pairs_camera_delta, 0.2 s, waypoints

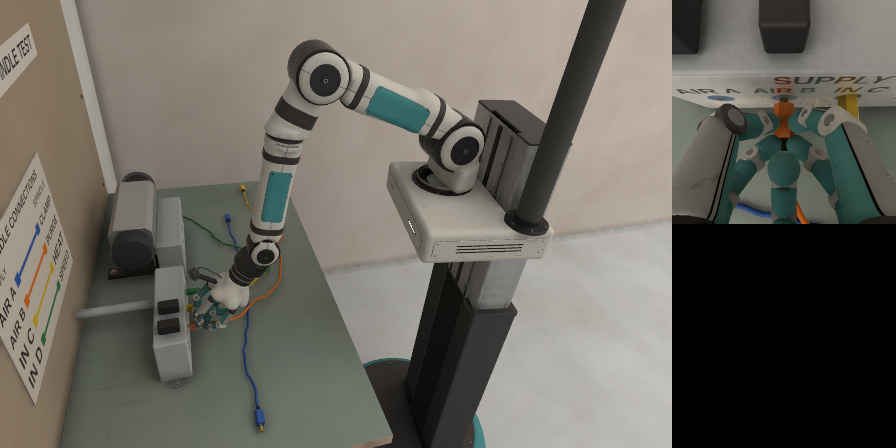R -318 237 1105, -61 74 30, 43 -1 90, 19, tips 0 -20 147, 19 -6 147, 5 9 145, 12 -17 93, -11 -2 145. Base. Camera 904, 7 -83 -56

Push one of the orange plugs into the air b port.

position x=-13 y=-3 z=-6 rotation rx=-1.9 ry=-3.7 rz=+4.3 grip=-14 thumb thumb_x=+0 thumb_y=+0 thumb_z=+0 index index_x=+0 index_y=+0 index_z=+0 middle middle_x=-8 middle_y=-11 middle_z=-8 ring ring_x=+0 ring_y=+0 ring_z=+1 little little_x=+13 little_y=+3 little_z=-8
